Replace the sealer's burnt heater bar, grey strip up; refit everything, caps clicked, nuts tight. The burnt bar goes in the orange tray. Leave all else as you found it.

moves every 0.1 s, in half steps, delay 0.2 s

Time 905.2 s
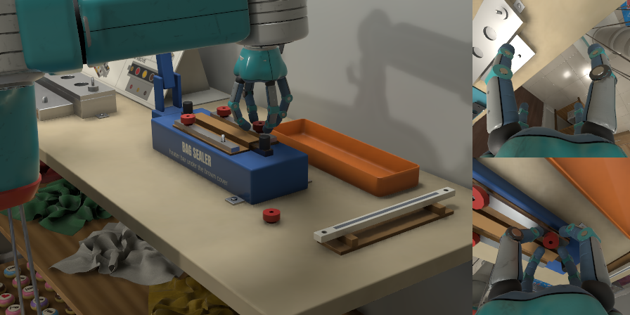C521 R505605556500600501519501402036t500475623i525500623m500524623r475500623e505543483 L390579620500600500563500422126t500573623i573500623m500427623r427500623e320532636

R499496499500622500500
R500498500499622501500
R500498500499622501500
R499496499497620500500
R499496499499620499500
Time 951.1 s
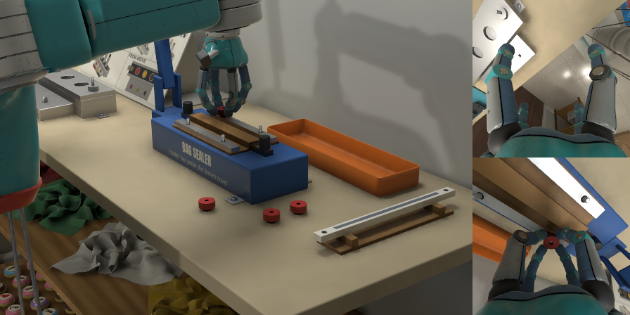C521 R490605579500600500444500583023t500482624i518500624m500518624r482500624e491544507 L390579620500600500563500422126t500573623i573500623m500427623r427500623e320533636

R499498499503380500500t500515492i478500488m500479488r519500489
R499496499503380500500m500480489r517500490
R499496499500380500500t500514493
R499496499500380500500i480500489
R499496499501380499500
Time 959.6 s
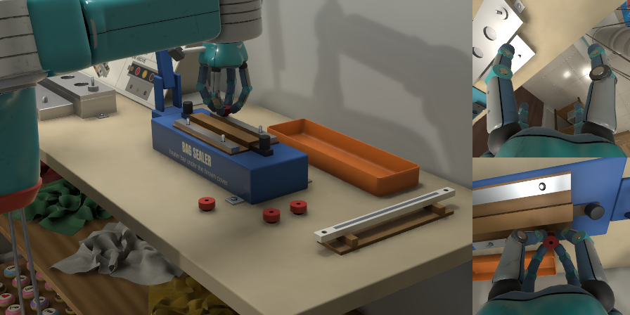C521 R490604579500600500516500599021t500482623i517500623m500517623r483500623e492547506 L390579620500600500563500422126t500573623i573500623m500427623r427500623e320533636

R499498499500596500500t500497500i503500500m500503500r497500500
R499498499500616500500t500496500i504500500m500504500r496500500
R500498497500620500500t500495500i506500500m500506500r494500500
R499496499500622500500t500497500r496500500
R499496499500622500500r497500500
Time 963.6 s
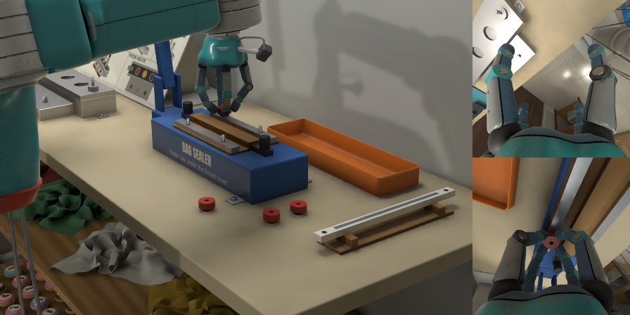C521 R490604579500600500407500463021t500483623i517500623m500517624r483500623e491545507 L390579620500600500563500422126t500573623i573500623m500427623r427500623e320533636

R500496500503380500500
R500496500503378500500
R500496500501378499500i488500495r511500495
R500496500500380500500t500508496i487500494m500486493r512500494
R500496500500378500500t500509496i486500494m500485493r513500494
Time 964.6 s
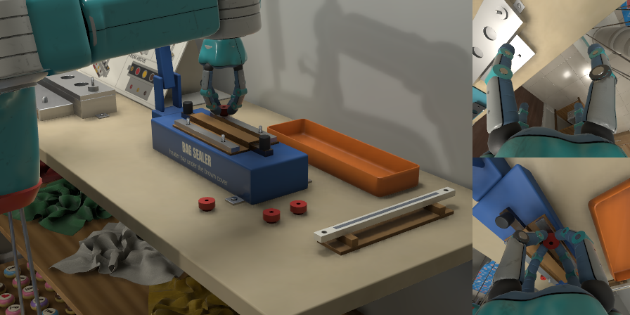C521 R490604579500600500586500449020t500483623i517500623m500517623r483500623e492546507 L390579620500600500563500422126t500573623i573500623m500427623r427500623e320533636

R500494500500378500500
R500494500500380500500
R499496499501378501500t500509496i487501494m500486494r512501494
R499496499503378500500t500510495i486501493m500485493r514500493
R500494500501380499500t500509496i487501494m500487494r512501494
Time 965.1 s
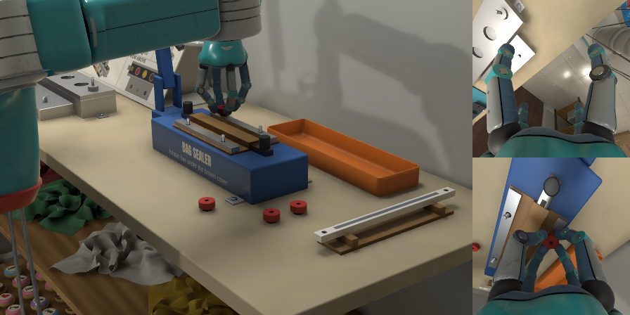C521 R490604579500600500584500555020t500483623i517500624m500517623r483500623e492547506 L390579620500600500563500422126t500573623i573500623m500427623r427500623e320533636

R500494500500388500500t500505498i492500497m500492497r507500497
R499496499500428500500t500502499i497500499m500497499r502500499
R499496499500482500500t500499500i501500500m500501500r499500500
R499496499500542500500t500498500i502500500m500502500r498500500
R499496499499588499500t500497500i503500500m500503500r497500500
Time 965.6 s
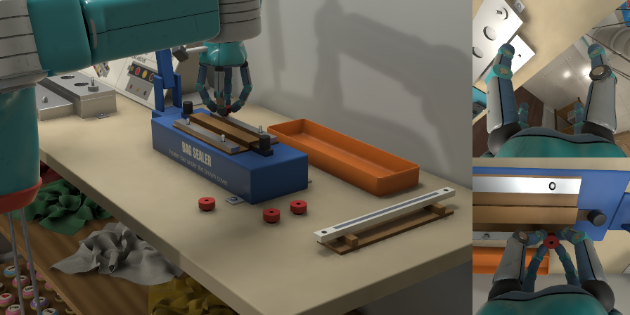C521 R490604579500600500514500599022t500482624i518500624m500518624r482500623e492547506 L390579620500600500563500422126t500573623i573500623m500427623r427500623e320533636

R499498499499610499500t500496500i504500500m500504500r496500500
R499498499500614500500t500495499i506500499m500506499r495500500
R499498499500614500500
R499496499500616500500t500498500i503500499r497500500
R499496499500614500500
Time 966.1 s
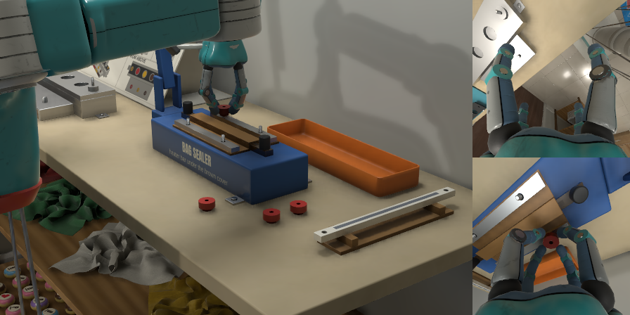C521 R490604579500600500583499556032t500477623i523500624m500522623r478500623e492547506 L390579620500600500563500422126t500573623i573500623m500427623r427500623e320533636

R499498499500614500500
R499498499499612501500
R499498499499614501500t500505500i496500500m500496500r504500500
R499496499499614499500t500506500i495500500r505500500
R499496499499606499500t500506500m500495500
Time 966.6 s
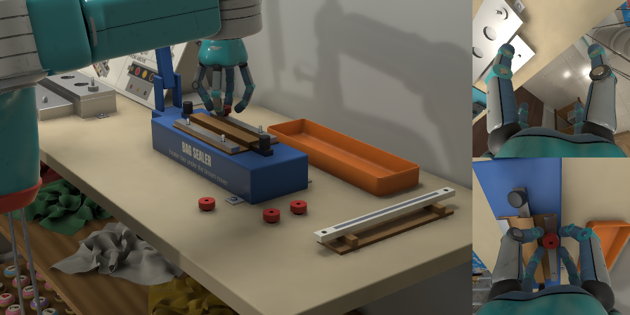C521 R490604579500600500585500447035t500476623i524500623m500524623r476500623e492546507 L390579620500600500563500422126t500573623i573500623m500427623r427500623e320533636

R499498499500566500500t500506500i495500500m500495500r505500500
R500498500t500506500i495500500m500495500r505500500
Rt500500499i495500500m500495500r505500500
R499496499500490500500i495500500m500499500r501500500
R500498497500452500500t500505498i496500498m500495498r505500498
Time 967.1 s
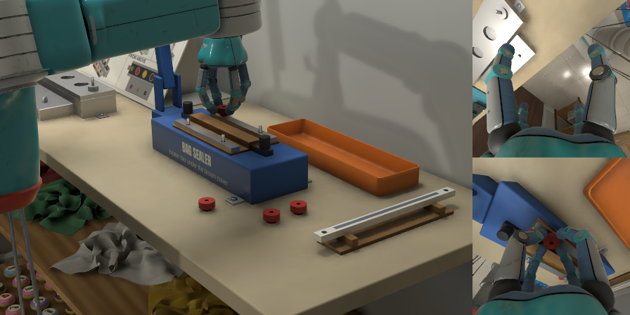C521 R490604579500600500549500413023t500483624i519500623m500519624r481500624e491546507 L390579620500600500563500422126t500573623i573500623m500427623r427500623e320533636

R500496500500410500500t500510496i491500495m500491495r510500495
R499496499501390499500t500513495i487500492m500486493r515500492
R499496499501386499500i488500494m500487494
R500494497501386501500
R501494499501388501500
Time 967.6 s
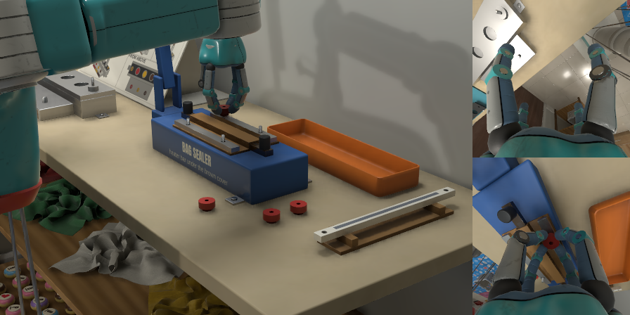C521 R490604579501600500592499460020t500484623i517500622m500517623r483500623e492546507 L390579620500600500563500422126t500573623i573500623m500427623r427500623e320533636

R501494499501388499500
R500492500501386499500
R500492500500386500500
R500492500501386501500
R500492500503386500500
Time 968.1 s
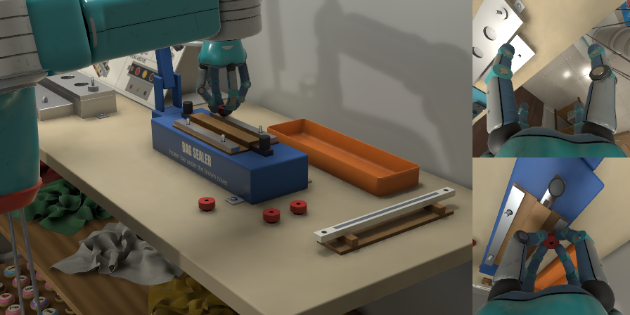C521 R490604579500600500581500559020t500483623i517500623m500517623r483500623e491547507 L390579620500600500563500422126t500573623i573500623m500427623r427500623e320533636

R499494499501394499500
R499496499500434500500
R500498500500474500500
R500498500
hold
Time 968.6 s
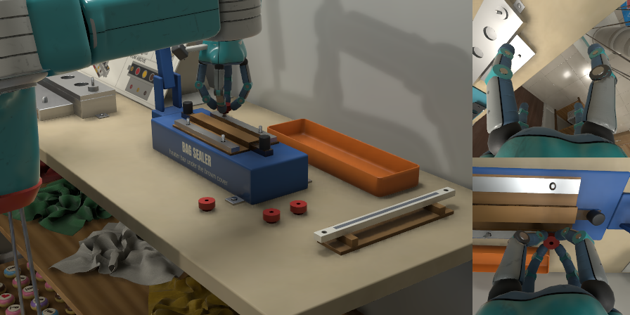C521 R490603579500600500512500599020t500484623i517500623m500517623r483500623e492547506 L390579620500600500563500422126t500573623i573500623m500427623r427500623e320533636

hold
R499486499500504500500
R501474496500514500500i488499494r513499494
R510470482500540500500
R523474462500568500500
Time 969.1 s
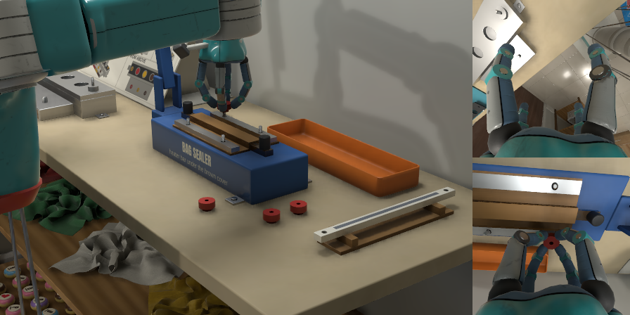C521 R490601578500600500516500599020t500484623i517500623m500517623r483500623e492545506 L390579620500600500563500422126t500573623i573500623m500427623r427500623e320533636

R541482438500590500500
R553492419500602500500i488499494r513499493
R559496408499610501500i488499494r513499493
R561498407499610501500i488499494r513499493
R564496407497610500500i488499494r513499494
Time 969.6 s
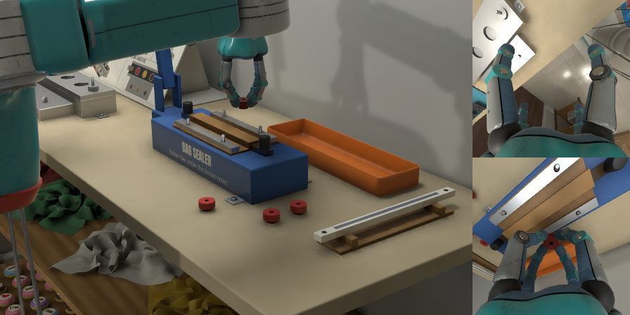C521 R501598562500600501583500556020t500484623i517500623m500517623r483500623e503543489 L390579620500600500563500422126t500573623i573500623m500427623r427500623e320533636

R561498407497610500500i488499494m499488494r513499494
R561498407500612500500i488498494m499488494r513498494
R561500407500612500500i488498494m499488494r513498494
R558506413499612501500i488498494m499488494r513498494
R552518420497616500500i488498495r513498494
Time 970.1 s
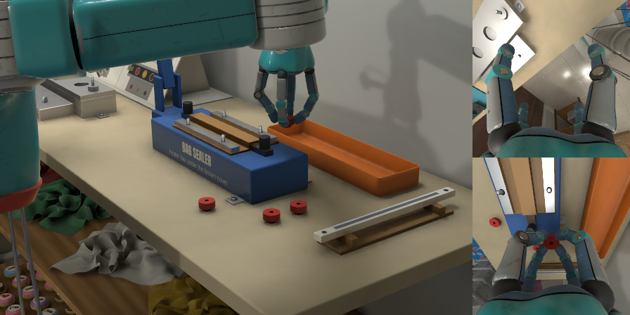C521 R518598537500600501591500458020t500484623i517500622m500517623r483500623e509541465 L390579620500600500563500422126t500573623i573500623m500427623r427500623e320533636

R543536436497618500500i488498495r513498494e504506447
R531556453499616499500i488498495m499488495r513498494e501514466
R518572473500606500500i488498494m499488494r513498494e502528486
R506580490500592500500i488498494m499488495r513498494e501532499
R500568497500560500500i488498494m499488495r513498494e502532510
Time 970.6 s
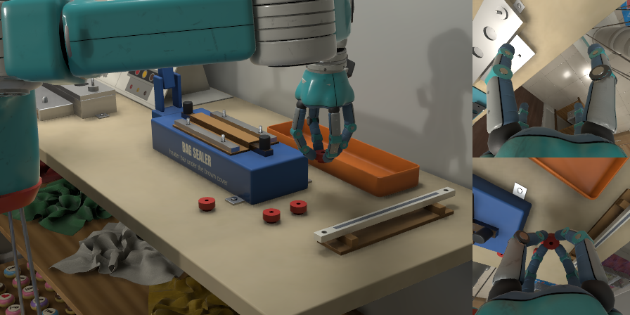C521 R528613521500600500501500400020t500484623i517500623m500517623r483500623e510544453 L390579620500600500563500422126t500573623i573500623m500427623r427500623e320533636

R497546500500528500500i488498494m499488494r514498494
R497532500i488498494m499487494r514498494
R499518499t500510496i488498494m499487494r514498494
R499508499i488498494m499488494r514498493
Ri488498494m499488494r514498493
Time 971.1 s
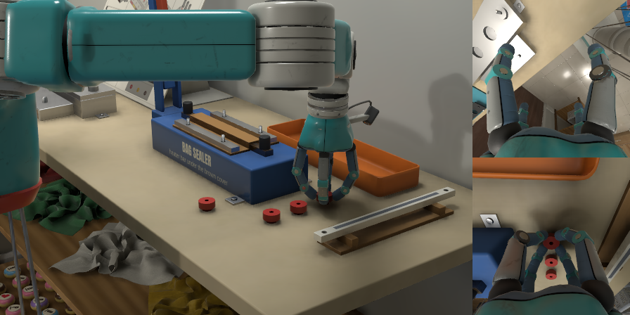C521 R528623521500600500481500402020t500484623i516500623m500517623r483500623e510550454 L390579620500600500563500422126t500573623i573500623m500427623r427500623e320533636

Ri488498494m499488494r514498493
R500500500500500500500i488498494m499488494r514498493
Rt500508496i491498496m499491496r510498495
Rt500503499i497499499m500497499r504499499
R499498499t500499500i501500500m500501500r499500500
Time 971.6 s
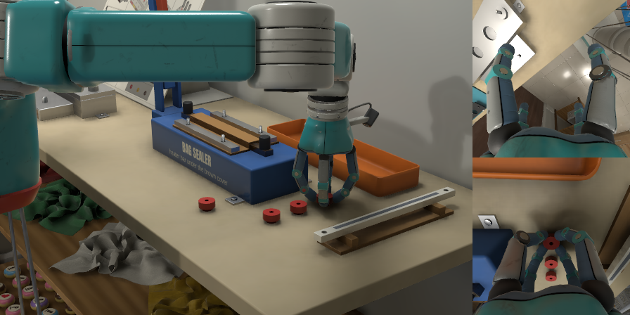C521 R528623521500600500481500402020t500484624i516500623m500517622r483500623e510550454 L390579620500600500563500422126t500573623i573500623m500427623r427500623e320533636

R499496499t500498500i502500500m500502500r498500500
R499492499t500497500i503500500m500503500r497500500
R499482499t500496500i504500500m500504500r496500500
R497468500500504500500t500492499i507500500m500507500r494500500
R496446502500518500500t500494499i505500500m500504500
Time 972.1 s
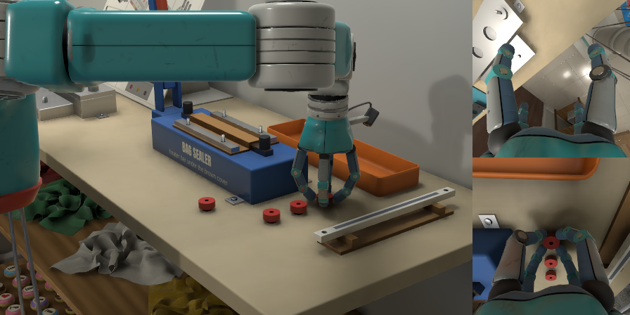C521 R528622521500600500481500402027t500480624i520500623m500521623r479500623e510550454 L390579620500600500563500422126t500573623i573500623m500427623r427500623e320533636

R493426505500538500500
R478412516500558500500t500499500r499500500
R459414528499568499500t500503500i498500500m500498500r502500500
R440432543497572500500t500504499i495500499m500495499r506500498
R428456554499572501500t500503500i498500500m500498500r502500500
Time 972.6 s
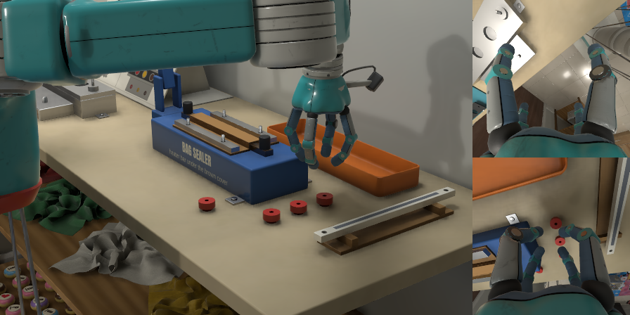C521 R522602526501600500440500420035t500476623i524500623m500524623r476500623e510541454 L390579620500600500563500422126t500573623i573500623m500427623r427500623e320533636

R419476562500568500500t500504499i494500498m500494498r507500498
R413490562500562500500t500499501i501500501m500501501r499500501
R413498562500558500500t500499501m500501501e490492566
R415498563500558500500
R416498562499558501500
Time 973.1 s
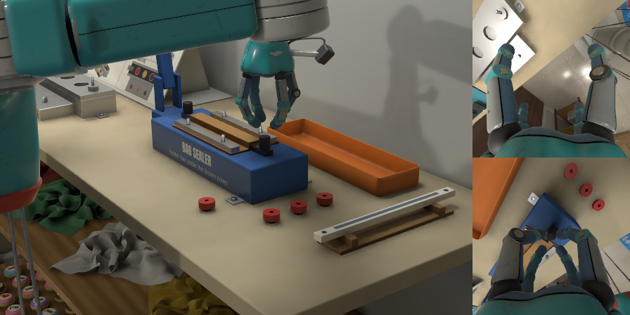C521 R503598541500600500408500462030t500478623i521500623m500521623r479500623e508538469 L390579620500600500563500422126t500573623i573500623m500427623r427500623e320533636

R417498560500556500500
R431504551500550500500
R446510540500544500500
R467520522500532500500
R488526508500520500500
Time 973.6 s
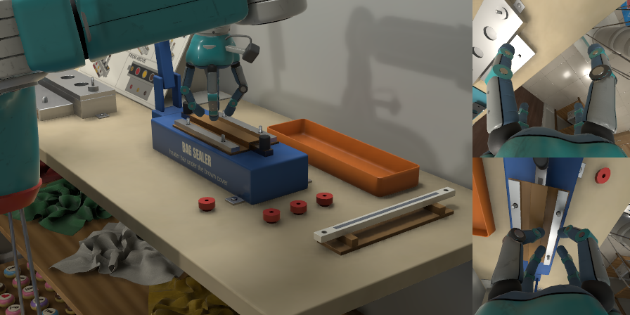C521 R482600556500600500401500511031t500477623i522500623m500522623r478500623e503537487 L390579620500600500563500422126t500573623i573500623m500427623r427500623e320533636

R497530500501510501500
R499530499
R500526497
R500518497
R499510499
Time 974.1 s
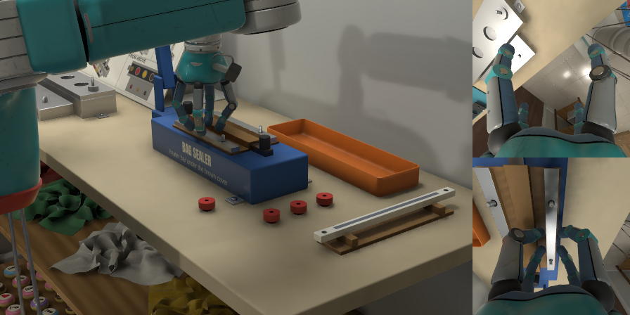C521 R482607557500600500402500518031t500477623i522500623m500522623r478500623e503542489 L390579620500600500563500422126t500573623i573500623m500427623r427500623e320533636

Rt500505500i495500500m500496500r504500500
Rt500506500m500495500r505500500
R500502500500502500500i494500500
Rt500506500i499500500m500495500r506500500
Rt500504498i493500497m500494498r505500498
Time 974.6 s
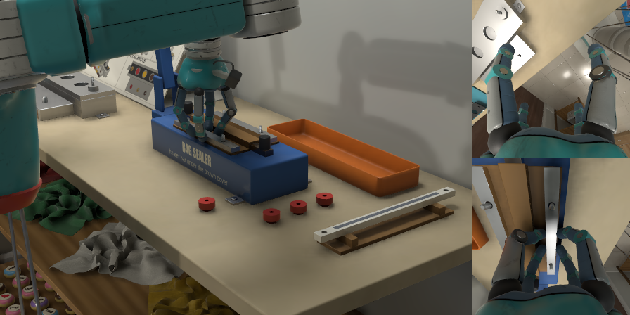C521 R482608557500600500402500518025t500481624i520500624m500519624r481500624e503542489 L390579620500600500563500422126t500573623i573500623m500427623r427500623e320533636

R499504499t500509495i485500492m500487493r513500493
Rt500513493i477500488m500480489r519500489
R500500497t500513493i477500488m500481489 Le500492500
R500490500t500512494
R500478500i480500489
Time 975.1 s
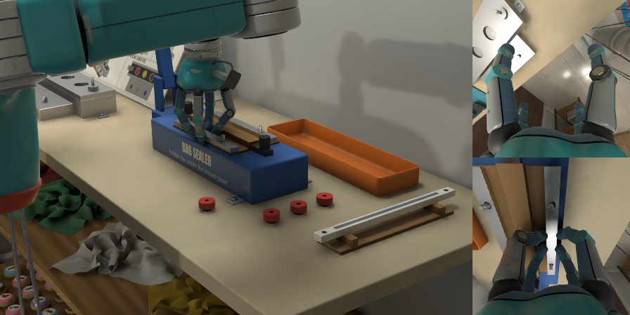C521 R482608557500600500402500519020t500484622i518500623m500517623r483500622e503542489 L390579620500600500563500422126t500573623i573500623m500427623r427500623e320532636

R496460496
R490446491t500507496i486500493m501487494r512500494
R469452478t500508496i485500493
R448468465497500500500t500510495i483500491m501485492r515500492
R438494456t500511494i481500490m501483491r517500491
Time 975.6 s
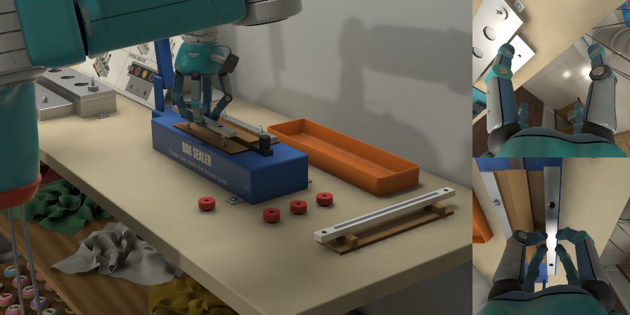C521 R479599555500600501402500519020t500483622i517500623m500517622r483500622e503536487 L390579620500600500563500422126t500573623i573500623m500427623r427500623e320532636

R438518456t500512494m501482490r518500491
R453550466i481500489
R469576478
R485584490t500507496i486500493m501488494r512500494
R496578496m501488494
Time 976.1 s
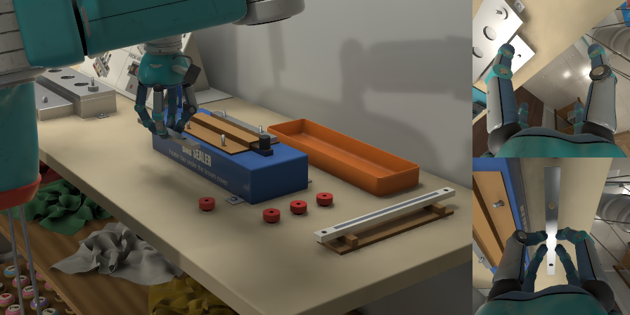C521 R466608546500600499402500519020t500484622i517500623m500517622r483500622e504540486 L390579620500600500563500422126t500573623i573500623m500427623r427500623e320532636

R499560499m501488494
R499540499t500508497m501487494
R499524499
R499514499
hold
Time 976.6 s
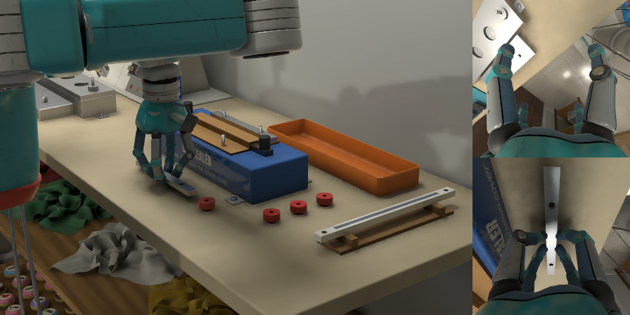C521 R465623545500600499402500519021t500483622i517500623m500517622r483500622e503549488 L390579620500600500563500422126t500573623i573500623m500427623r427500623e320532636

R500500500
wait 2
R499496499t500506497i489500495m501490496r510500496
Rt500502499i496500499m500496499r503500499
R500494500t500499500i501500500m500501500r499500500
R500490500t500498500i502500500m500502500r498500500
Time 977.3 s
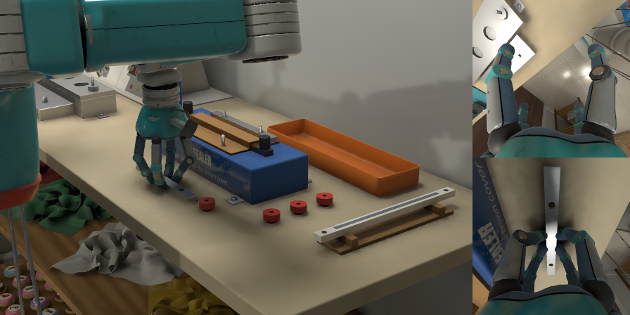C521 R465624545500600499402500519022t500483623i518500623m500518623r482500623e503550488 L390579620500600500563500422126t500573623i573500623m500427623r427500623e320532636

R499480499t500497500i503500500m500503500r497500500
R499468499t500496500i504500500m500504500r496500500
R501442501t500494500i505500500m500505500r495500500
R509420505t500496500e502446491
R524408516i502500500e500442494
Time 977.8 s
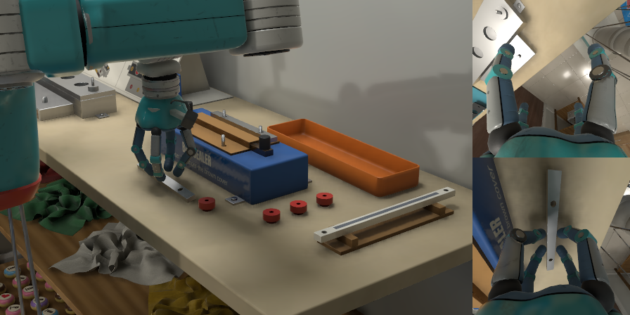C521 R465617545500600499402500519031t500478623i523500623m500522623r478500623e503546487 L390579620500600500563500422126t500573623i573500623m500427623r427500623e320532636

R541412529t500501500i498500499m500499500r501500500
R561434543500498500500t500505499i492500498m500493498r507500498
R577456555t500502500i498500500m500498500r502500500
R584478559t500504499i493500498m500493498r507500498
R586492560t500499501i502500501m500502501r498500501
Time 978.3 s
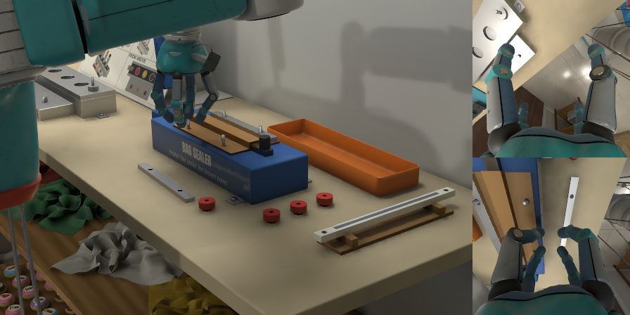C521 R479599554500600499402500518028t500479622i520500622m500521622r480500622e503536487 L390579620500600500563500422126t500573623i573500623m500427623r427500623e320532636

R577504552
R562510541
R538520526
R516526512
R503530503i501500500
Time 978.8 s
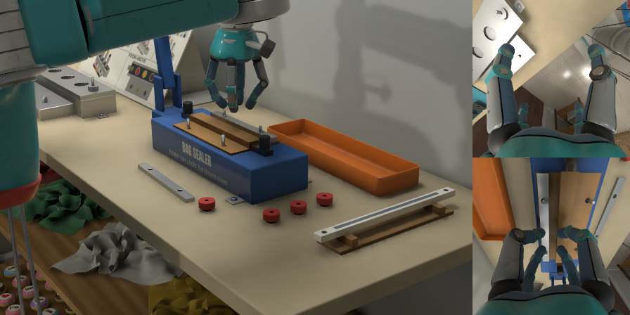C521 R497600567500600499402500518031t500478623i522500623m500522623r478500623e499540495 L390579620500600500563500422126t500573623i573500623m500427623r427500623e320532636

R499530499
R499526499
R499520499
R499510499
R499504499t500505500i496500500m500496500r504500500
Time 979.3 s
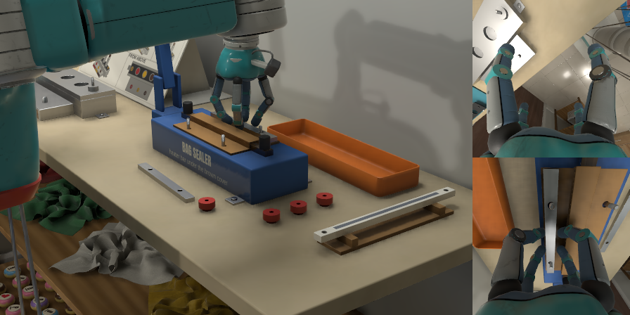C521 R498608567500600499402500518031t500478623i522500623m500522623r478500623e499544496 L390579620500600500563500422126t500573623i573500623m500427623r427500623e320532636

R497502497i495500500m500496500r505500500
R497502497500502500500t500506500m500496500
Rt500500499i501500500m500498500r505500500
Rt500505497i494500497m500493497r508500496
Rt500510494i486500493m500486493r515500492
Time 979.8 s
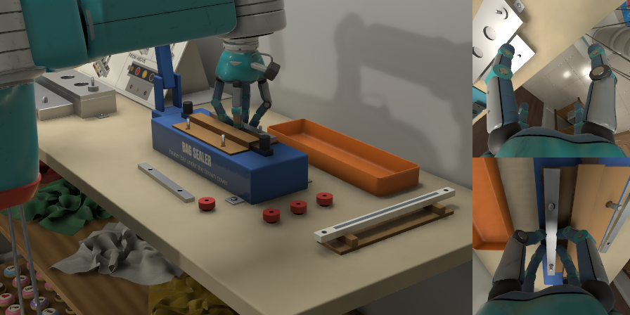C521 R497608567500600499402500519025t500482624i519500623m500520623r480500624e499544496 L390579620500600500563500422126t500573623i573500623m500427623r427500623e320532636

Rt500515493i480500490m500481490r520500488
Ri482500491
R497496497m500484492
R497486497i484500492
R497472497
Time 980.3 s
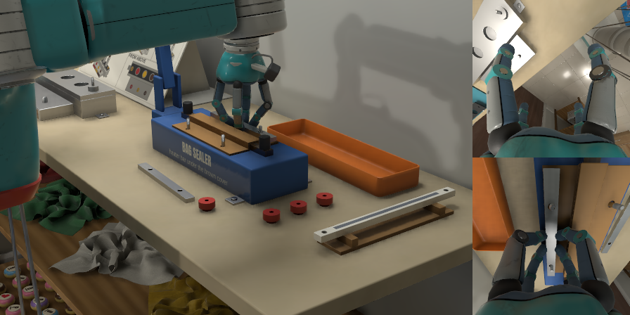C521 R498608567500600499402500519020t500483623i517500622m500517622r482500623e499544496 L390579620500600500563500422126t500573623i573500623m500427623r427500623e320532636

R493452493
R484444488
R460456473
R439472457
R421486444
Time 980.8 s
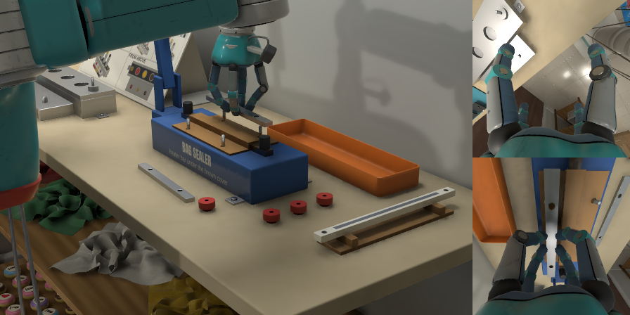C521 R492599563500600499402500519020t500484623i517500622m500517622r483500622e500538493 L390579620500600500563500422126t500573623i573500623m500427623r427500623e320532636

R415492439
R413496439
R411500438i483500491r517500491
R413510439
R417522443
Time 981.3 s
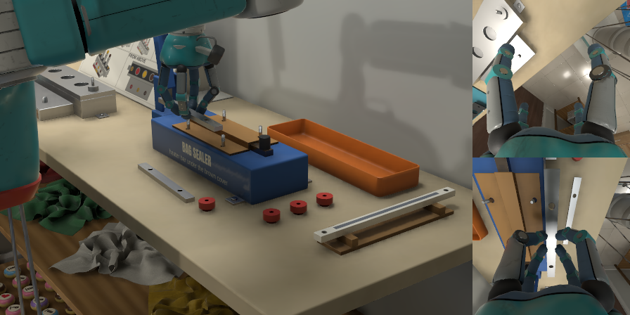C521 R471598549500600500402500519020t500484623i517500622m500517622r483500622e503535485 L390579620500600500563500422126t500573623i573500623m500427623r427500623e320532636

R433546455t500511495i486500493m500486494r514500493
R453568466t500509495i488500494m500488495r512500494
R475582483t500509496i489500495m500489495r511500495e498544514
R491582495m500489495
R497566500i487500494m500488494r513500494
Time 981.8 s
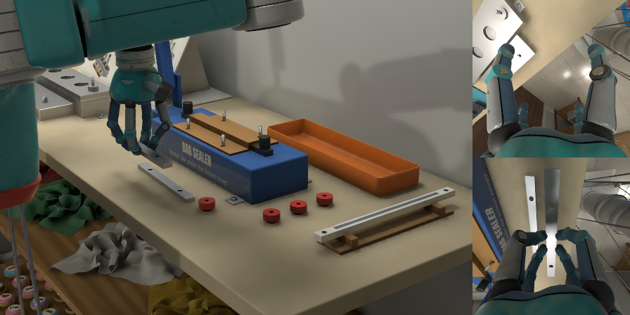C521 R456612539500600500402500519020t500483623i518500622m500517622r483500622e503542487 L390579620500600500563500422126t500573623i573500623m500427623r427500623e320532636

R499544499t500511494i485500493m500486493r515500492
R499526499t500512493i484500492m500484492r517500491
R500514500t500512494
Rt500510495i487500494m500487494r514500493
Rt500508496i488500495m500489495r512500495
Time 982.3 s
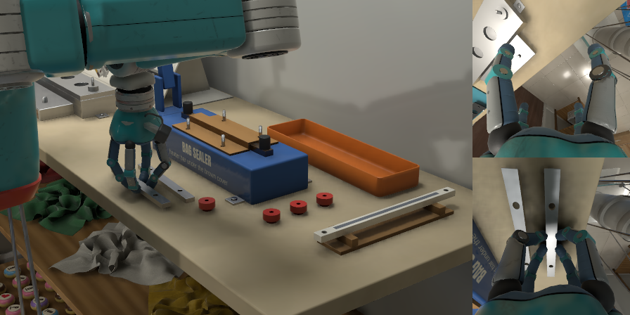C521 R456624539500600499402500519020t500484622i517500622m500517622r483500622e503549489 L390579620500600500563500422126t500573623i573500623m500427623r427500623e320532636

Rt500510496i486500494m500487494r513500494
Rt500508496i488500494m500489495r512500494
Rt500506497i491500496m500491496r509500496
Rt500502499i497500499m500497499r503500499
Rt500499500i501500500m500501500r499500500
R499496499t500498500i502500500m500502500r498500500
R500490497t500497500i503500500m500503500r496500500
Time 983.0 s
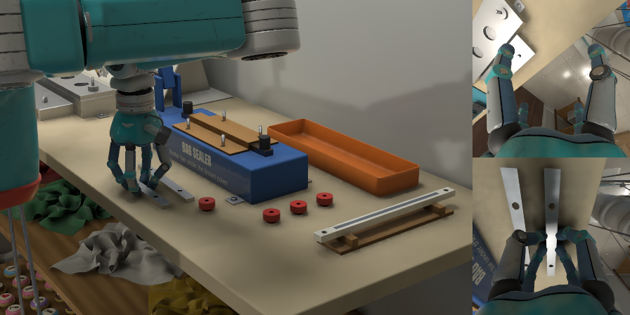C521 R456624539500600500402500519022t500483622i519500623m500519622r482500622e503549489 L390579620500600500563500422126t500573623i573500623m500427623r427500623e320532636

R500480500t500496500i504500500m500504500r496500500
R500464500
R503438503t500497500r497500500
R510416506t500498500
R525406517t500498500i501500500m500501500r498500500
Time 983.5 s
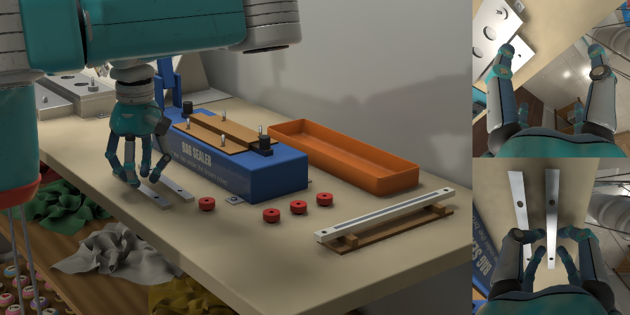C521 R457615539500600500402500519032t500478623i523500623m500523622r477500623e503545488 L390579620500600500563500422126t500573623i573500623m500427623r427500623e320532636

R544412531t500494501i506500501m500506501r494500501
R567434545t500492501i508500501m500508501r492500501
R580460555
R587480561i505500500m500505500
R589494562
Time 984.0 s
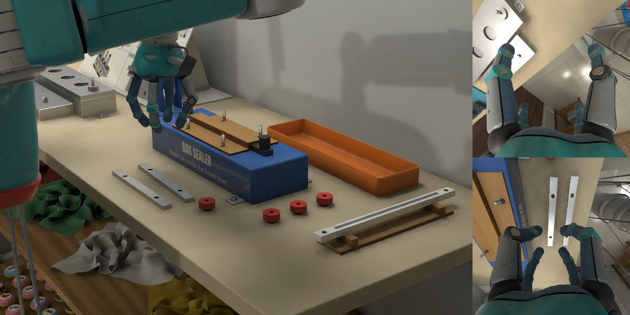C521 R470598548500600499402500519045t500470623i529500623m500529623r471500623e503535485 L390579620500600500563500422126t500573623i573500623m500427623r427500623e320532636

R580502555
R565508544
R538518526
R516526512501500499500
R504530504
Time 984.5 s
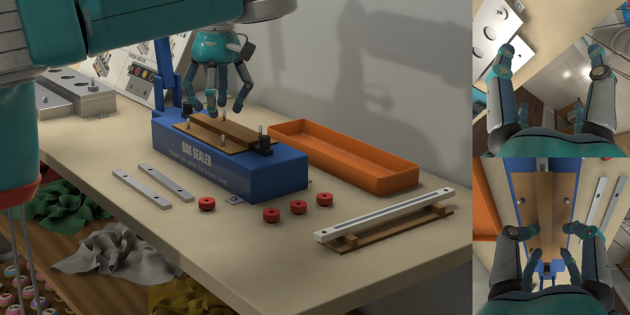C521 R489600561499600499402500519049t500469624i532500623m500532623r469500623e501539491 L390579620500600500563500422126t500573623i573500623m500427623r427500623e320532636

R500530500
R499526499
R497520497t500506500i495500500m500495500r506500500
R497510500
R499502499t500506500i495500500m500495500
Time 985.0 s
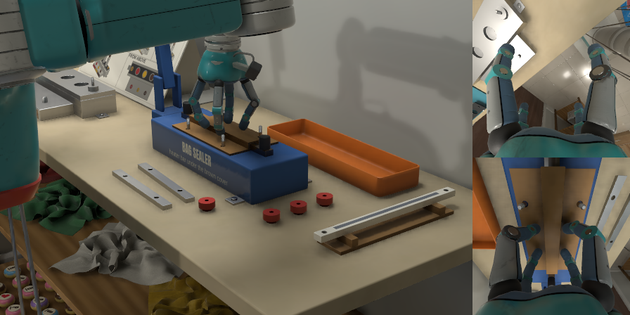C521 R490608562500600500402500519048t500470624i531500623m500531623r469500624e501543492 L390579620500600500563500422126t500573623i573500623m500427623r427500623e320532636

R499500499t500506500i495500500m500495500r506500500
Rt500506500i494500500m500499500r506500500
Rt500506500i499500500r506500500
Rt500503499i496500499m500496499r503500499
Rt500509496i486500495m500485495r512500495
Rt500515492i477500489m500476489r520500489
